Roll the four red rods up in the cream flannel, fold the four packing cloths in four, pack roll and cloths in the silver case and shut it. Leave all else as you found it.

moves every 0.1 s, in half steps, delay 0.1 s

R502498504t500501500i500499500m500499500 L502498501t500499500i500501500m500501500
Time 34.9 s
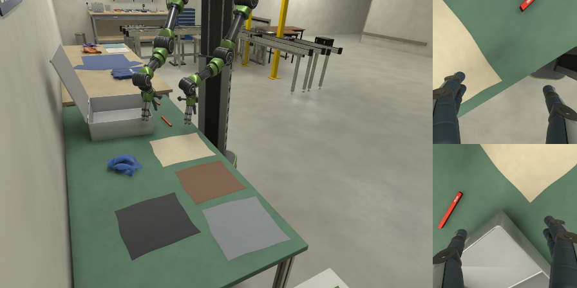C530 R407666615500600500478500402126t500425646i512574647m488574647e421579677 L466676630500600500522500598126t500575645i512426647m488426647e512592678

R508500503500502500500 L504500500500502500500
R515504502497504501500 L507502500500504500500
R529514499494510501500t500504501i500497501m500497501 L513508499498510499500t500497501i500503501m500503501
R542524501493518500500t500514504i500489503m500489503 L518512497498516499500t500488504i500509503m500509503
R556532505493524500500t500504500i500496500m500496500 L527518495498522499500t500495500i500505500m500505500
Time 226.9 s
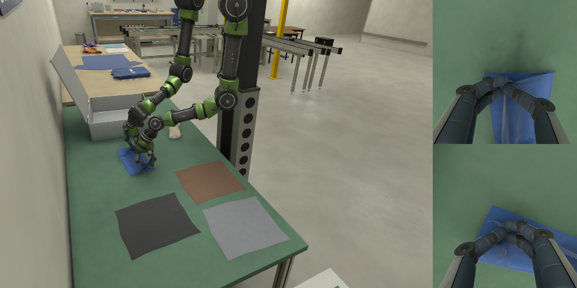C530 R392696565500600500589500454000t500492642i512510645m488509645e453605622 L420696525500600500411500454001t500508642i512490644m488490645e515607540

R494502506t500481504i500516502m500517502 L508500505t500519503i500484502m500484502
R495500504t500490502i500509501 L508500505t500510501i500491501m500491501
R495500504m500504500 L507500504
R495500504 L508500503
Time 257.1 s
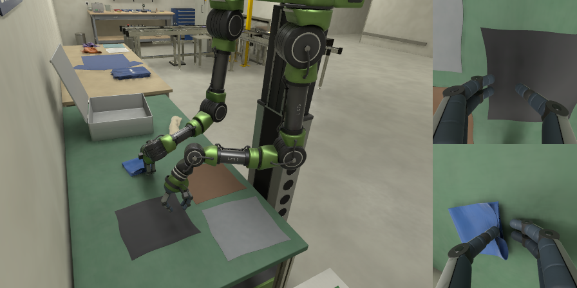C530 R424695516483595526552531420018t500482646i512517647m488518647e502626547 L470684442500600500411500454034t500526645i512475646m488475647e572626458

R515496484478498486500
R514490481480496487500
R513480475480494487500
R513470472480492487500
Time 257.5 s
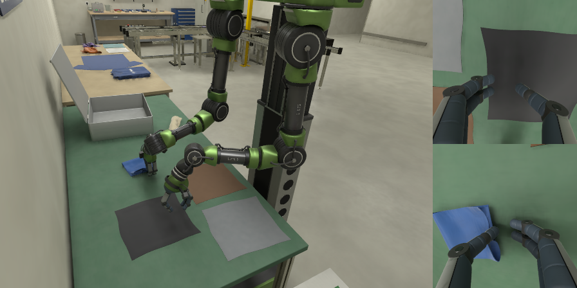C530 R426694512491599513555516418018t500482646i512517647m488518647e503626549 L470684442500600500411500454034t500526645i512475646m488475647e572626458

R512464470482490487500
R513464472484490488500
R509468478489492491500
R508476484492494495500
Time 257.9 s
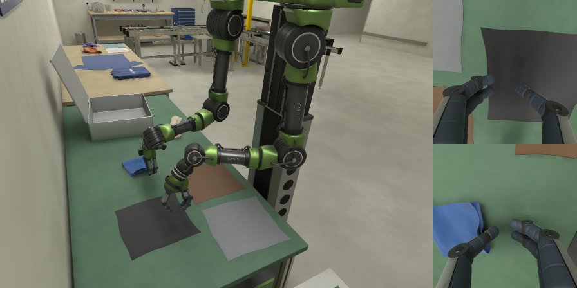C530 R428689507498600503560504420018t500482646i512517647m488518647e504626549 L470684442500600500411500454034t500526645i512475646m488475647e572626458

R505484492495496497500
hold
hold
hold
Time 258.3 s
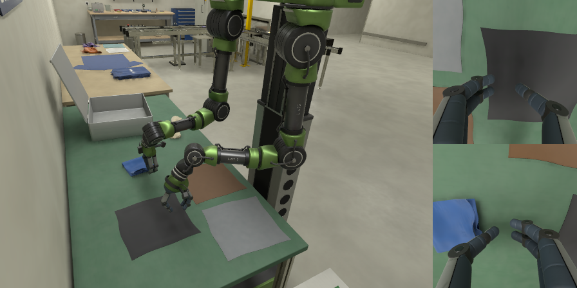C530 R429687506500600500562500422018t500482646i512517647m488517647e504626550 L470684442500600500411500454034t500526645i512475646m488475647e572626458

R501500498500498500500 L501498498
R500500493500496500500 L498500496
R497500486500490500500 L494500491
R497500479500486500500 L490500489m500501500
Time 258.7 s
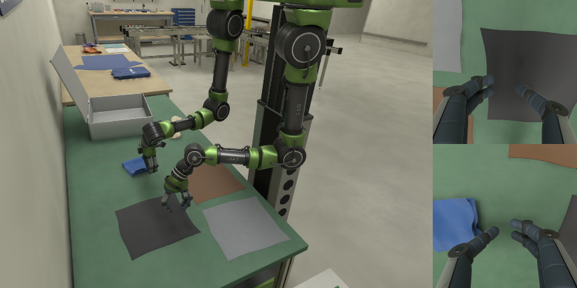C530 R429687505500600500564500423018t500482646i512517647m488517647e504626549 L469684442500600500411500454034t500526645i512475646m488475647e571626458

R495500471500482500500 L485500483500498500500t500499500i500501500
R492500464498478499500 L482500479
R489500458498472499500 L478502474
R488500452498468499500t500499500i500501500 L475502472501498498500
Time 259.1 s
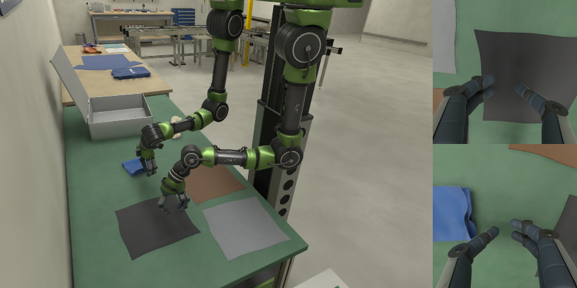C530 R427687499500600500573500431018t500482646i512517647m488517647e502626547 L466684438500600500411500454033t500525645i512476646m488476647e568626458

R486500447498464499500 L470502469
R485500441498462499500m500501500 L467504465501496498500
R485502438500460500500 L464504463t500496499i500503499m500503499
R485502434499456502500i500501500 L463504460t500499500i500501500m500501500
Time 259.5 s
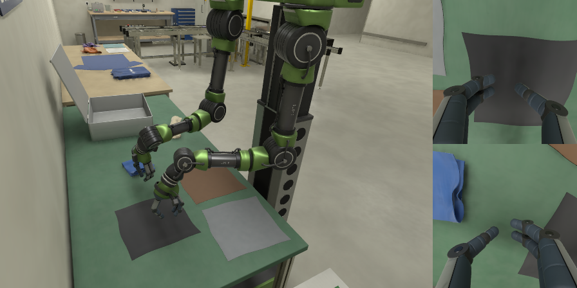C530 R425687490501600500586499448020t500481646i512518647m488518647e499625543 L461685433501600501412502452031t500525645i512476646m488476647e561626457

R484502431498454499500 L465504459500498500500t500496499i500504499m500504499
R483502430498454499500t500499500 L463504458500496500500t500501501i500499501m500499501
R482502427498454499500 L461504457t500497500i500502500m500503500
R482502427498452499500i500501500m500501500 L459504456500496500500t500502501i500499501m500499501
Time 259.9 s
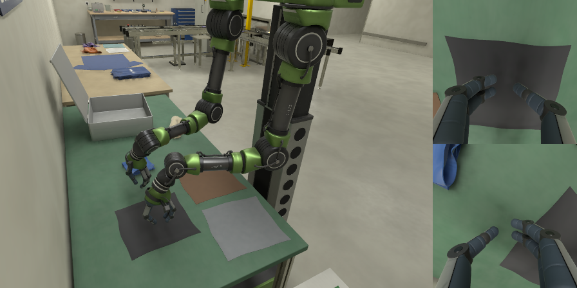C530 R422688478502600500596498473021t500480646i512519647m488518647e495623538 L454686426502600501413502451028t500523645i512478646m488478647e553626455

R482504427498452499500 L458504457t500500501i500501500
R482504427498452499500 L460504458501496498500t500501500m500499500
R484502428498454499500 L462506459
R483502430498456499500t500499500 L463506460t500499500m500501500
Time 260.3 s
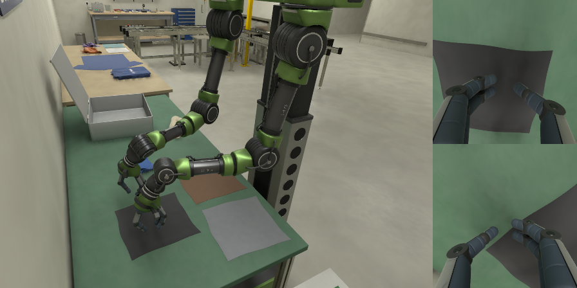C530 R419689465503600500600497500022t500480646i512519647m488519647e490621531 L447687418502600502414503449028t500523645i512478646m488478647e544624452

R484504435498458499500 L465506461498498499500m500501500
R483504437498458499500 L465506461498496499500
R485504441500460500500 L467506465i500501500
R485504445500464500500i500501500m500501500 L471508467
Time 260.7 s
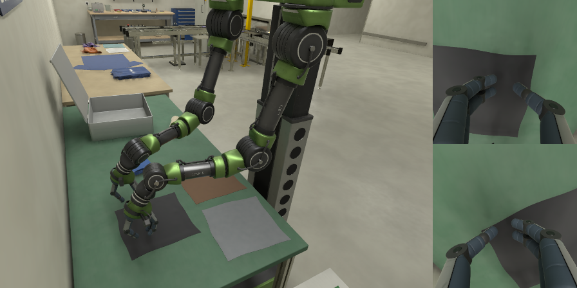C530 R416690454504600501597496524023t500479646i512519647m488519647e485618524 L441689412503600502415504448027t500522646i512478646m488479647e536622448

R489504450500468500500 L473508471500498500500
R490504456498472499500 L477506473t500499500m500501500
R492504464497476501500 L481506478500498500500
R495506471497480501500 L483506482
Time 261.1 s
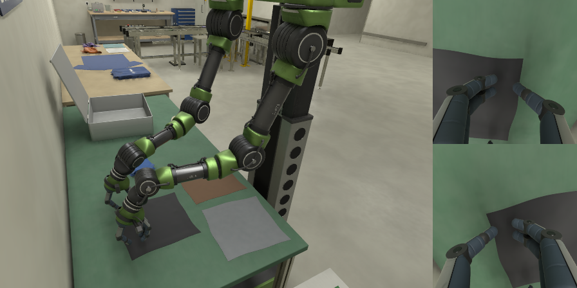C530 R414691446504600502591496540024t500479646i512520647m488520647e481614518 L437690407504600502415504447026t500522646i512479646m488479647e530620445

R497506479500484500500 L489508488
R497506486500490500500 L493510493
R498508492 L498512496
R501514498 L500516500
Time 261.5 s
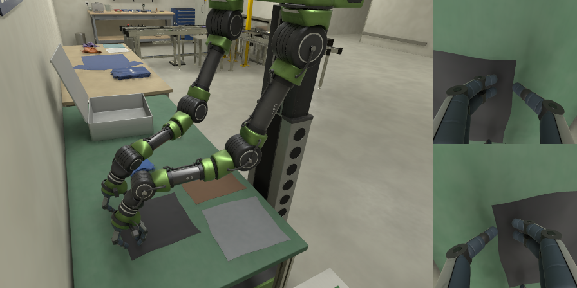C530 R413692443504600502588496547024t500479646i512520647m488520647e479612516 L435692405504600502416504447025t500521646i512479646m488479647e528619444

R502518501 L500518500500500500500
R502520501 L502522501
R502522501 L502522501
R502522501 L502524501
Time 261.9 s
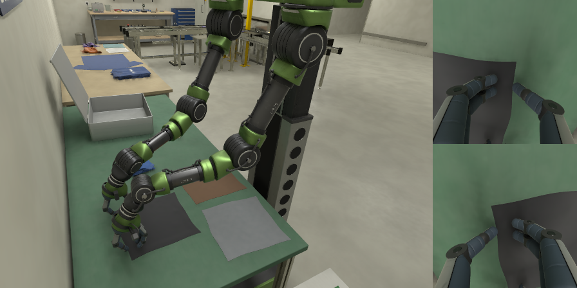C530 R413696443504600502588496547024t500479646i512520647m488520647e478611515 L435696405504600502416504447025t500521646i512479646m488479647e527618444

R502520504 L502518501
R501516503 L501514503
Rt500499500
Lt500502500
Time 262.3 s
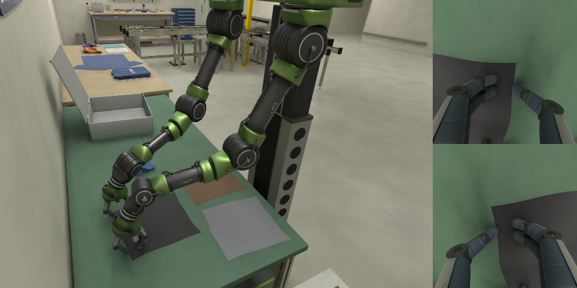C530 R413698443503600501588497547023t500480645i512520647m488520647e477610514 L435698405503600502416503447024t500520645i512479646m488479647e526618443

hold
Rt500498501 Lt500502501
Rt500497501 Lt500503501
hold
R504510505t500501500i500498499m500498499 L505508503t500500501i500502500m500502500
R507510504t500505498i500495498m500494498 Lt500493498i500507498m500507498
R508510505t500510497i500491497m500491497 L507508504t500487496i500511497m500511497
